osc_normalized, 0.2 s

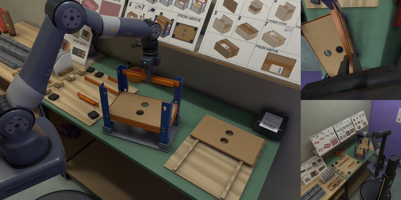R 609 43 233, 0 0 -100, 80 60 0, 12. Base. Camera 120 -721 817, 43 66 -62, 85 -53 2

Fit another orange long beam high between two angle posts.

[-0.001, -0.003, -0.048, 0.000, 0.000, 0.000, 1.00, 0.000, 0.000, 0.000]
